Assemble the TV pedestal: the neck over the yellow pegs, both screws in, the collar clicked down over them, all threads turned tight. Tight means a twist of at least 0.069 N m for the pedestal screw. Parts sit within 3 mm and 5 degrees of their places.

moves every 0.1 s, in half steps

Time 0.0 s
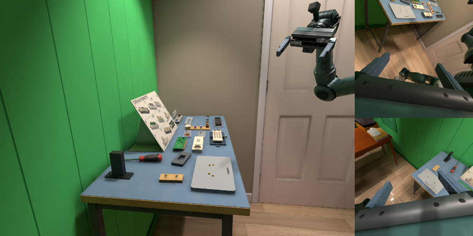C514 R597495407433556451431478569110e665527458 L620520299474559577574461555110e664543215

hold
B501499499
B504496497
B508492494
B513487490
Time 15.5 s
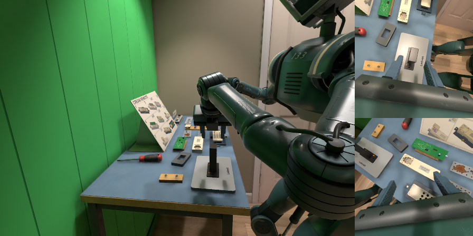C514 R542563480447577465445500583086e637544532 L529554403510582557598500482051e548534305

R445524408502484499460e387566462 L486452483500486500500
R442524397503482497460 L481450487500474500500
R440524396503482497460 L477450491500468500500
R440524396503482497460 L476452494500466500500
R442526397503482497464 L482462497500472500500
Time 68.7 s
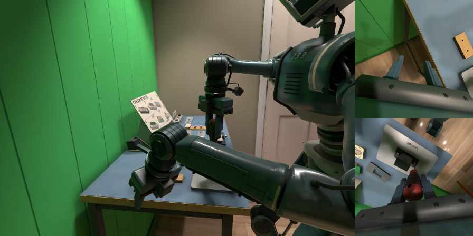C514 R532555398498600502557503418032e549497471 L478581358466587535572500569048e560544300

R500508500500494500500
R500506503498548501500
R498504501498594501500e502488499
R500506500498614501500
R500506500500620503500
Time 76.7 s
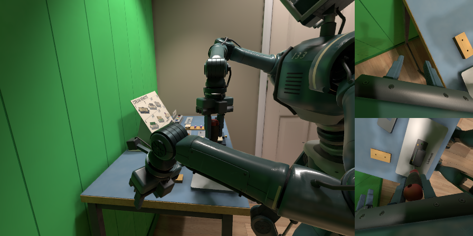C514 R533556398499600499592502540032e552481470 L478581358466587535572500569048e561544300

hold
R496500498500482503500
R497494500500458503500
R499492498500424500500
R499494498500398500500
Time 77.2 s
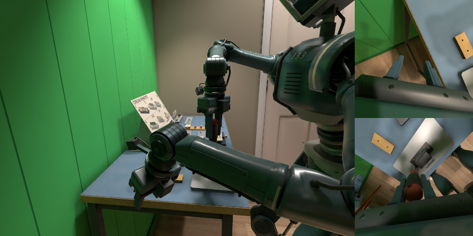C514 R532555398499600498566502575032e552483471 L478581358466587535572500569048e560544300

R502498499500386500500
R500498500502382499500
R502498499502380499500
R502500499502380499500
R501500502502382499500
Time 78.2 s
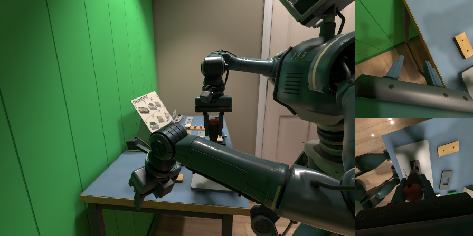C514 R532554398502600500400502506032e549493472 L478581358466587535572500569048e561544300

R500500500500382497500
R500500500502382499500
R500498500502382499500
R500498500502380499500
R500498500502380499500
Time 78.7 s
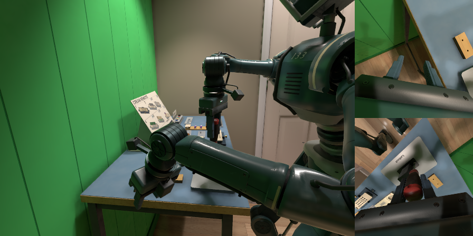C514 R532554398501600502451502413032e549496471 L478581358466587535572500569048e561544300

R500500500502382499500
R500500500502382499500
R500500500503384497500
R500502500502402499500
R500504500502422499500
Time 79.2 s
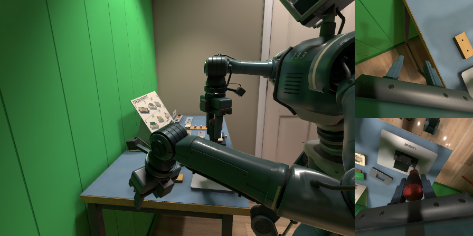C514 R532555398498600502549503413032e548498471 L478581358466587535572500569048e561544300

R500506500502456499500
R500508500500494500500
R500506500498546501500
R498504501498590501500e501492502
R498504501498610501500
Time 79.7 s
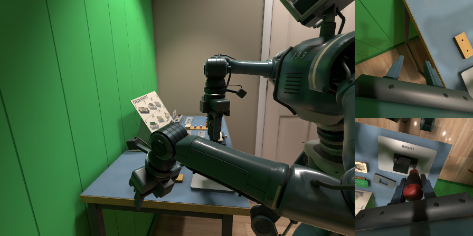C514 R532555398499600502518502402032e548498471 L478581358466587535572500569048e561544300

R500504500498614501500
R501504502500614503500
R501504502498616501500
R500506500498616501500
R500506500500616500500
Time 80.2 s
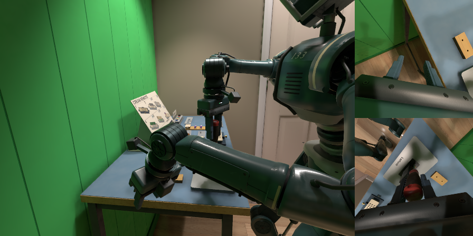C514 R532556398502600502423502436032e549497471 L478581358466587535572500569048e561544300

R500506500498614501500
R500506500498616501500
R500506500498616501500
R500506500498616501500
R502506499498614501500e504484507
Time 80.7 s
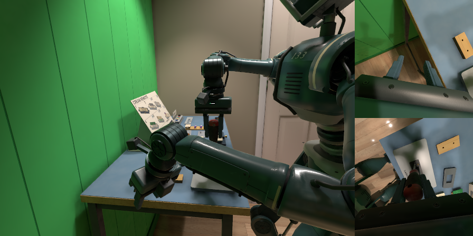C514 R532556398502600500407502538032e549495472 L478581358466587535572500569048e561544300

R502506499498614501500
R500506497498614501500
R499506498498608501500
R499506498498568501500
R500506500498526501500
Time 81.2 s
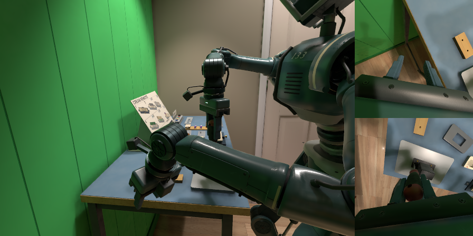C514 R532556398501600498465502593032e550491472 L478581358466587535572500569048e561544300

hold
hold
R499506498498550501500
R499506498498592501500
R499506498498568501500
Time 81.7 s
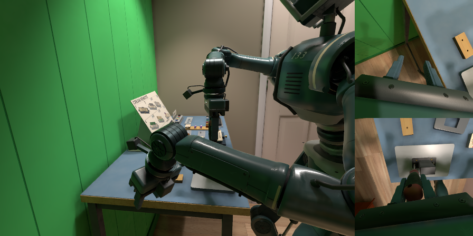C514 R532556398501600498504502600032e550490472 L478581358466587535572500569048e561544300

R499506498498526501500
hold
hold
R499506498498550501500
R499506498497592503500
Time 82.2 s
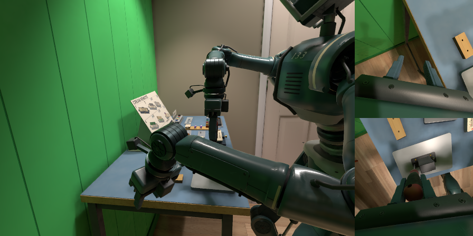C514 R532556398500600498533502594032e550489472 L478581358466587535572500569048e561544300

R499506498497568503500
R499506498498526501500
hold
hold
R499506498497552503500
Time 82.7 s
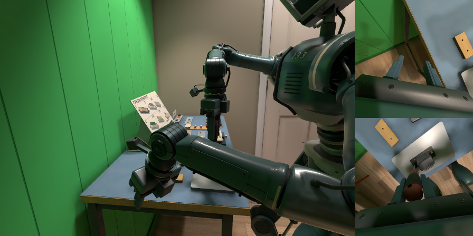C514 R532556398499600498556502583032e550487472 L478581358466587535572500569048e561544300

R497506500497594503500
R499506498500568503500
R499506498500524503500
R497506500
R497506500498502501500
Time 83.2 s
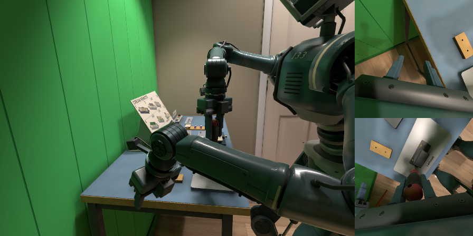C514 R533556398499600499584502555032e551485471 L478581358466587535572500569048e561544300

R497506500498498501500
R497500500498482501500
R499496498498460501500
R499494498500428500500
R500492497500402500500
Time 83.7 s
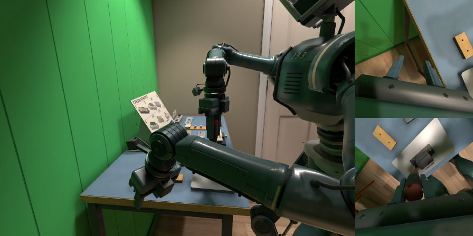C514 R532555398499600498554502584032e551486472 L478581358466587535572500569048e560544300

R500496500500394500500
R501498502500392500500
R501500502502390499500
R502500499502390499500
R502500499502390499500
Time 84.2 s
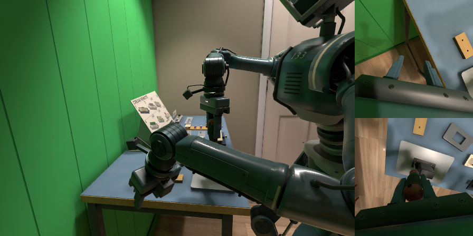C514 R532555398501600498456503590032e550491473 L478581358466587535572500569048e561544300

R500498500502388499500
R500498500502388499500
R500500500502390499500
R501500502502390499500
R500498500502390499500
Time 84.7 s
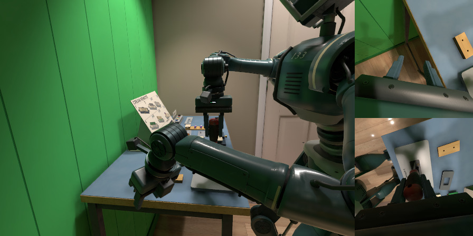C514 R532555398502600500400502508032e549495472 L478581358466587535572500569048e561544300

R500498500502390499500
R500500500500392497500
R501502502500404497500
R500504500500424500500
R500506500500456500500
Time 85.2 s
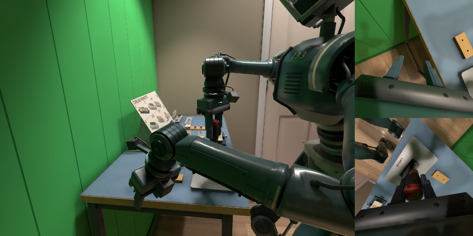C514 R532555398501600502428502430032e549497471 L478581358466587535572500569048e561544300

R500508500500490500500
R500508500500536500500
R500508500500572500500
R500506500500588500500e501492502
R500506500498584501500
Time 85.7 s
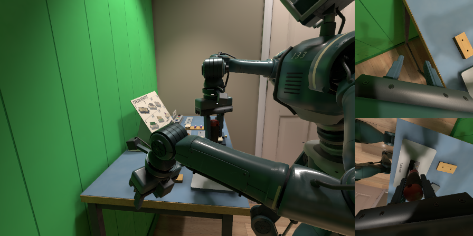C514 R532556398502600501404502472032e549496471 L478581358466587535572500569048e561543300

R501506502498554501500
hold
R500506500
hold
R500506500499510498500
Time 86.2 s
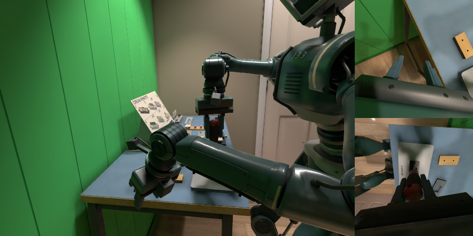C514 R532556398502600501401502487032e549496472 L478581358466587535572500569048e561543300

R500506500499552498500
R500506500497588500500
R502506499500568500500
R502506499500526500500
hold
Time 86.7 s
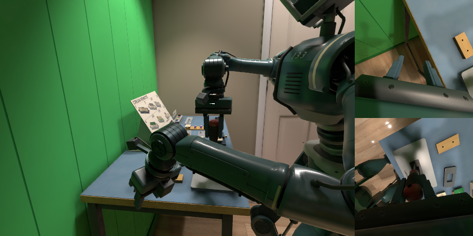C514 R532556398502600500405502530032e549495472 L478581358466587535572500569048e561543300

R500506500499504498500
hold
R500502500499500498500
R502496499499496498500
R503486500500492500500
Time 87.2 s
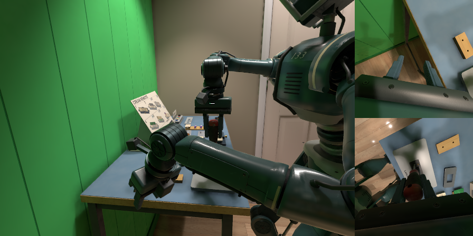C514 R532555398502600500404502528032e549495472 L478581358466587535572500569048e561544300

R506476498500486500500
R510478499500472500500
R516486500502456499500
R521490500502438499500
R524492501500424497500
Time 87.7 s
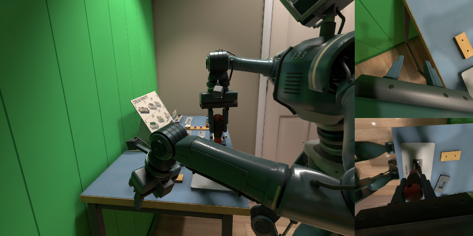C514 R537551398502600501401502487032e549493472 L478581358466587535572500569048e561543300

R524496506500418497500
R521498509500416500500
R519500513500412500500
R516500515502410499500
R513500521503410497500
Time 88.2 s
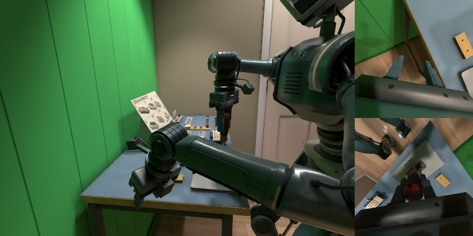C514 R541550402501600502442502418032e549495475 L478581358466587535572500569048e561543300

R509498523502410499500
R508498528500410497500
R506500529500408497500
R506500529502408499500
R506500529502410499500
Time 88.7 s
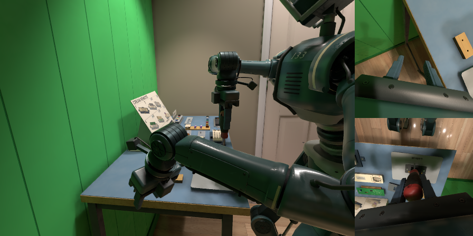C514 R543550409499600502524503403032e550497483 L478581358466587535572500569048e561543300

R506500526502412499500
R505500525502418499500
R504498520502438499500
R502498512500460500500
R501500504500482500500
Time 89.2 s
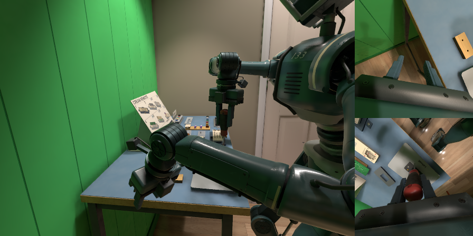C514 R544550414498600502573503432032e552499489 L478581358466587535572500569048e561543300

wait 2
R500498500500500500500
R498498501
R488500505
R477502509
R466504516
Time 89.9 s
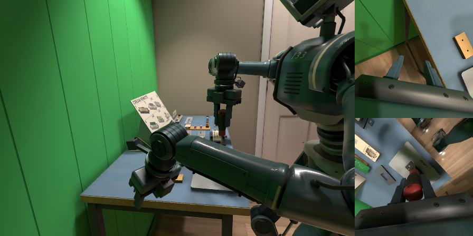C514 R542551415498600502574503432032e552499490 L478581358466587535572500569048e561543300

R462504517
R472504511
R485506505
R496504501500500500500
R498500501
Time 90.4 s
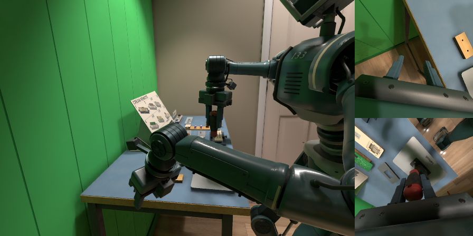C514 R535552418498600502573503432032e552500491 L478581358466587535572500569048e561543300

hold
hold
R502500499
R503502500
R503506500
R500510500
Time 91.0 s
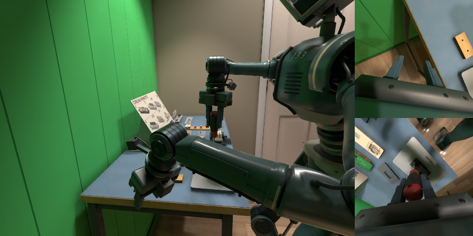C514 R536553418498600502574503432032e552500491 L478581358466587535572500569048e561543300

R500510500
R500506500e500498500
R500502500e501492502
hold
hold
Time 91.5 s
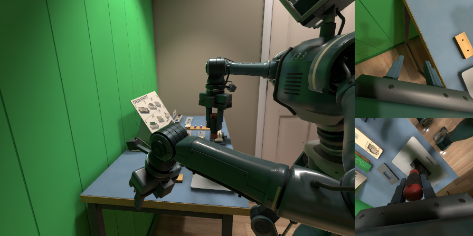C514 R536554418498600502574503432032e552500491 L478582358466587535572500569048e560544300

hold
R500504500
R500506500
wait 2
R500506500500548500500
R500508500500598500500
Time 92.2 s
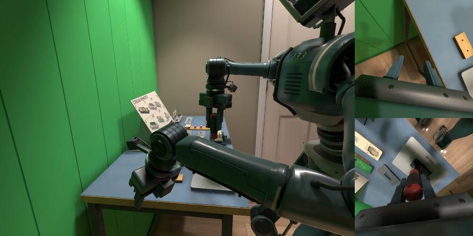C514 R536555418498600502563503423032e552500491 L478581358466587535572500569048e560544300

R501506502500618500500
R501506502498620501500
R501506502498620501500
R501506502498620501500
R501506502498620501500
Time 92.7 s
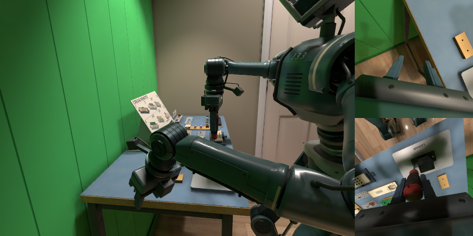C514 R536555418500600502458502409032e552500491 L478581358466587535572500569048e560544300

R501506502497620500500
R502506499497620500500
R502508499500620500500
R502508499500620500500
R502508499497620500500
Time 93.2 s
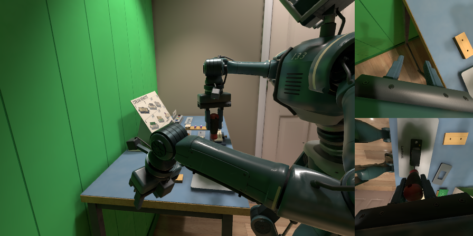C514 R536555418502600501400502498032e553499491 L478581358466587535572500569048e560544300

R502508499497620500500e502494506
R502508499498620501500e502492506
R502508499498618501500e504490507
R502508499498620501500
R499508498497620500500
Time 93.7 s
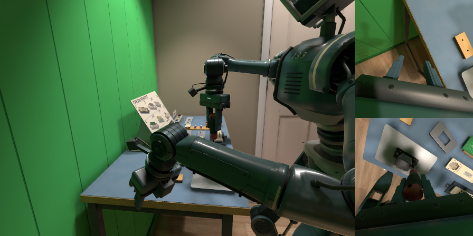C514 R536555418500600499455501589032e553496492 L478581358466587535572500569048e561544300

R499508498497620503500
R500508500497620503500
R499510498497620503500
R499510498498618501500
R499510498498610501500
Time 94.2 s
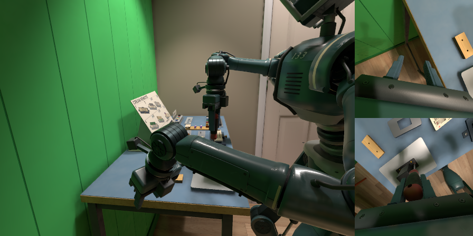C514 R536555418498600499561502579032e554493492 L478581358466587535572500569048e561544300

R498510501498570501500
R498510501498526501500
hold
hold
R499502498500482500500
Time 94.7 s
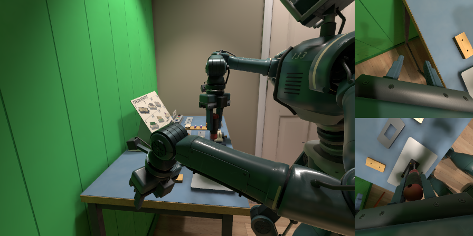C514 R536555418498600499582502557032e554492492 L478581358466587535572500569048e561544300

R499496498500458500500
R500492500500424500500
R500492500500396500500
R502496499499384498500
R502498499500384497500
